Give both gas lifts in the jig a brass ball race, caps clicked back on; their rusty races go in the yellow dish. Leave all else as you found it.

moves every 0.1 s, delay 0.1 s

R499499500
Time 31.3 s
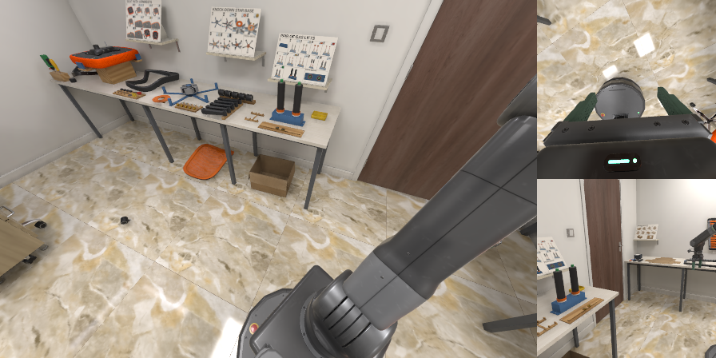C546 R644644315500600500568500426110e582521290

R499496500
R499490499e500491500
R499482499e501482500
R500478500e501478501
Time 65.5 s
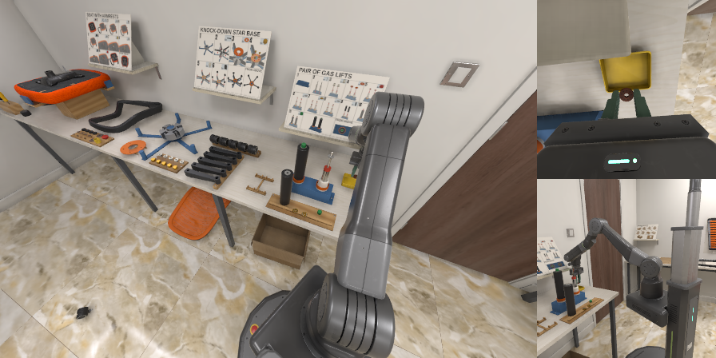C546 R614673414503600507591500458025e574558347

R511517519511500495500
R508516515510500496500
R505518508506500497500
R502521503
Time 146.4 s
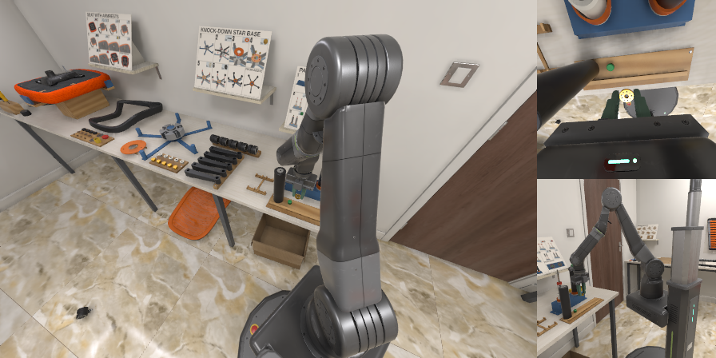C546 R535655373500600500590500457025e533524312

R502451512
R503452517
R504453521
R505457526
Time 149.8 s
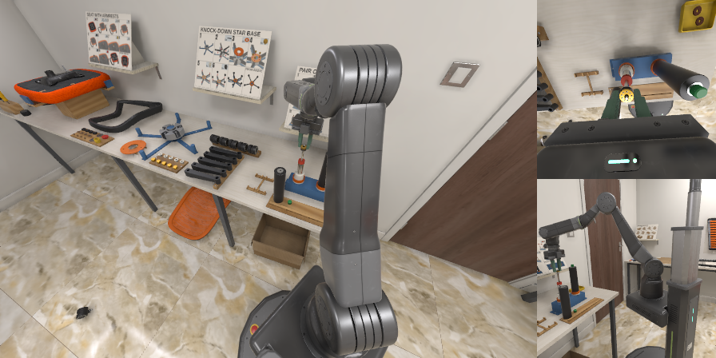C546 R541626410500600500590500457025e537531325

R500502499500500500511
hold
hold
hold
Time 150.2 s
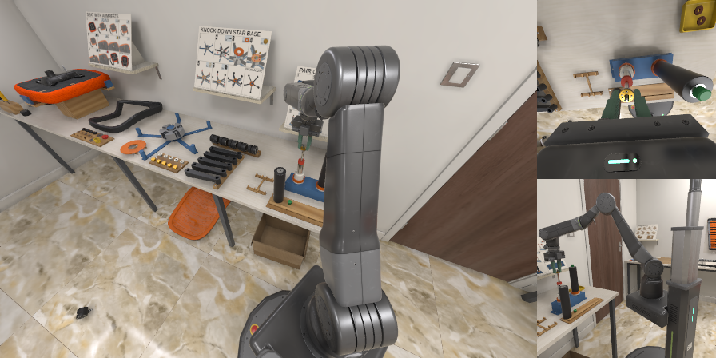C546 R541626410500600500590500457036e537531325

hold
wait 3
R501494498
R500488497500500500536
R495484494
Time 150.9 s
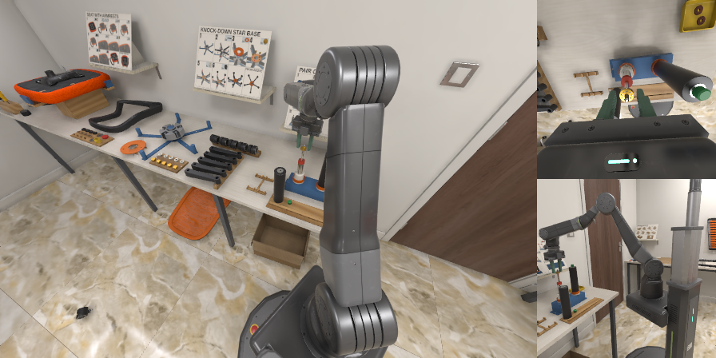C546 R541625410500600500590500457036e537531324

R487483489
R477487481
R469494474
R463501470
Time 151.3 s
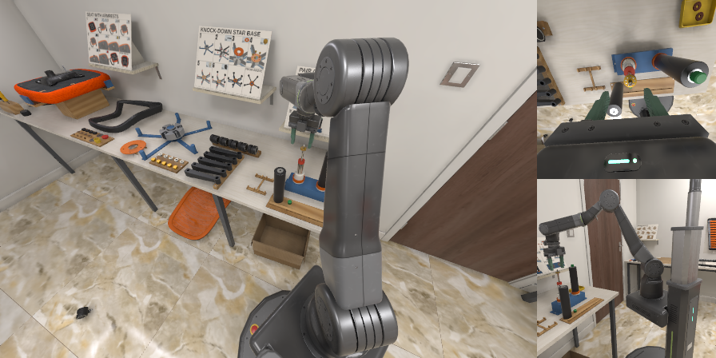C546 R532619403500600500590500457072e534526317

R463507469
R468515473
R475521479500500500500
R484527487
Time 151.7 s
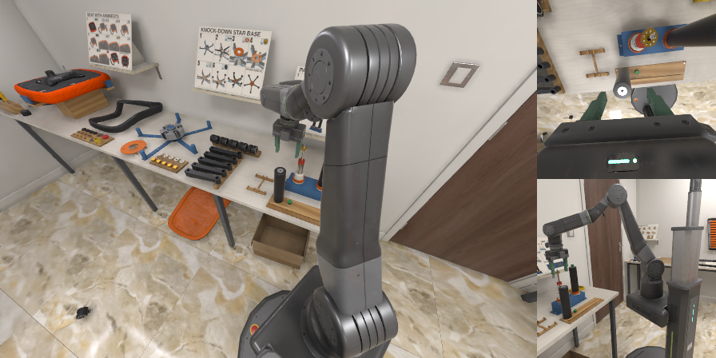C546 R518625392500600500590500457072e529524311

R493530493
R499525497
R500516498
R500507498
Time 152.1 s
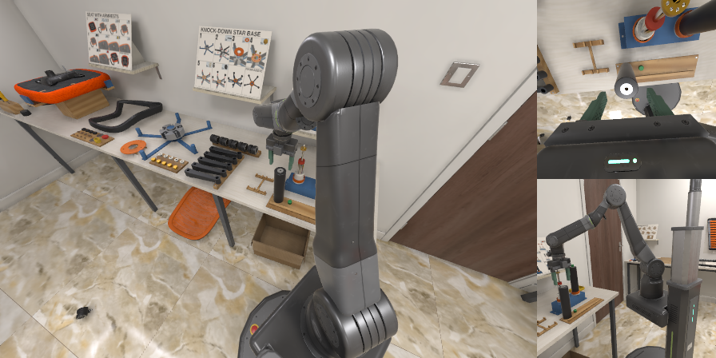C546 R516635390500600500590500457072e527526314

hold
hold
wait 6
R501500500
hold
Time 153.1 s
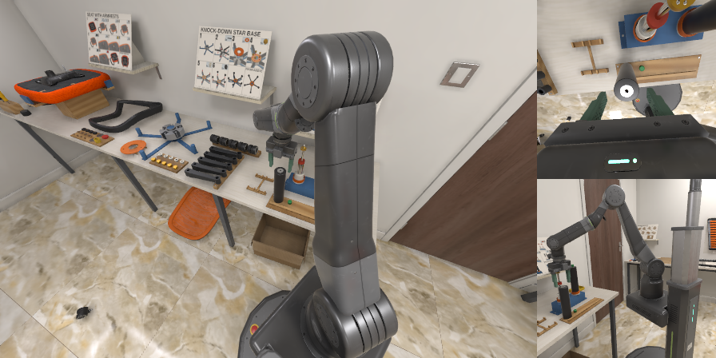C546 R516637390500600500590500457072e527526314

hold
hold
R501503499
R501509499
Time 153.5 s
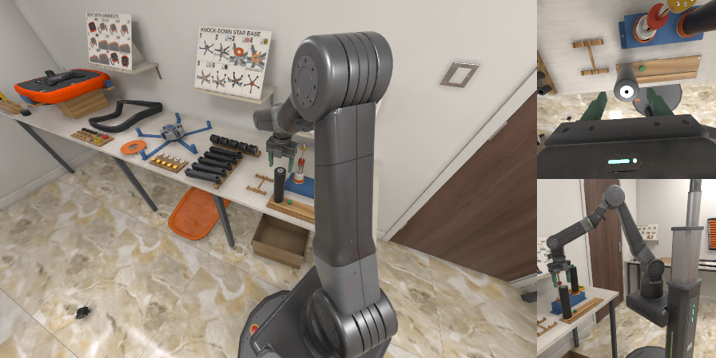C546 R516637390500600500590500457072e526526314

R501517500
R500522500
R500521500
R501517499
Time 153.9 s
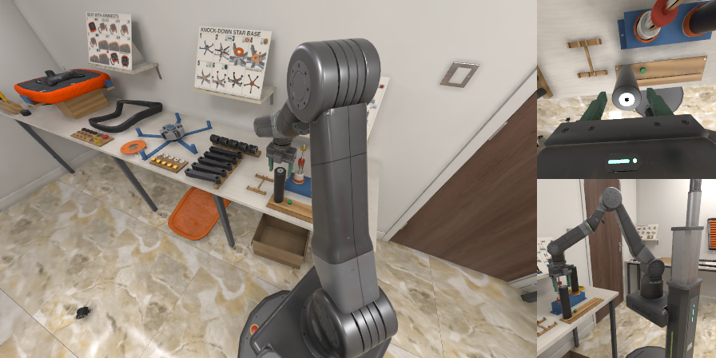C546 R516647390500600500590500457072e525529319

R501512499
R501508499500500500468
R500504499
R500502499
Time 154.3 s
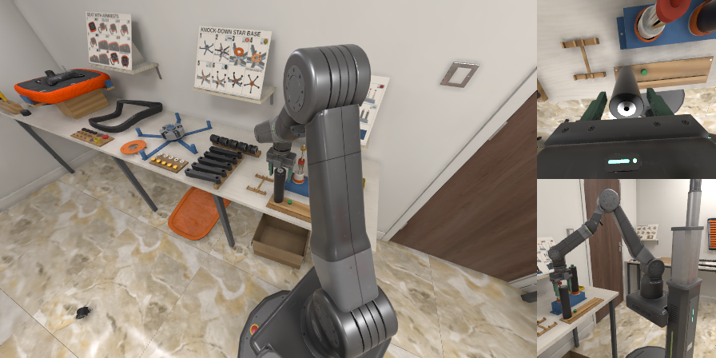C546 R516650390500600500590500457072e524531321

hold
hold
hold
hold
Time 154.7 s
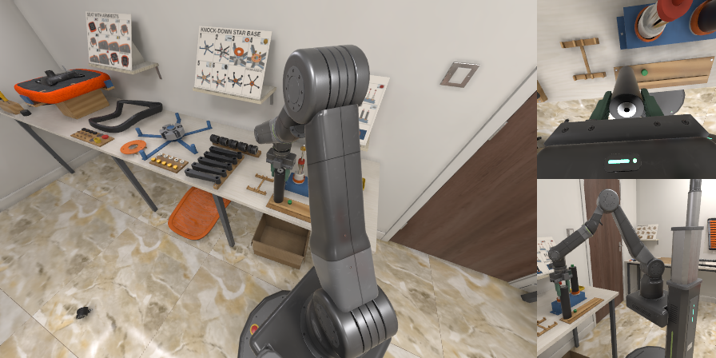C546 R516651390500600500590500457051e524531321

hold
R501492499
R503485498
R511477495
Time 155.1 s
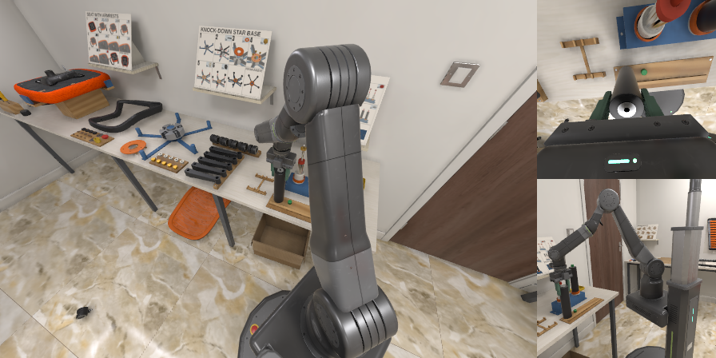C546 R516648390500600500590500457051e525530319

R520474491
R533479485
R542489480
R543500480
